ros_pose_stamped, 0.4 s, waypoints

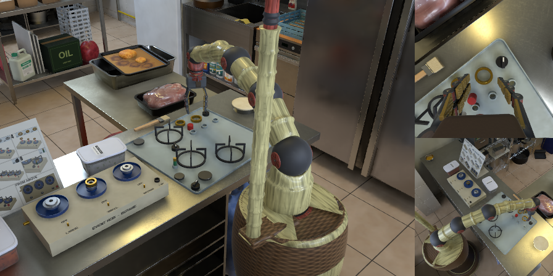R 833 -136 952, -1 1 -100, -38 -93 -1, 71. Camera -733 832 1960, 70 -46 -54, -55 -84 1
pose: {position: {x: 0.8327, y: -0.1361, z: 0.9525}, orientation: {x: -0.981, y: 0.192, z: 0.003, w: 0.004}}
gripper: {position: 0.0713}

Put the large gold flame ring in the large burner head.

pose: {position: {x: 0.8334, y: -0.1375, z: 0.9378}, orientation: {x: -0.982, y: 0.191, z: -0.001, w: 0.001}}
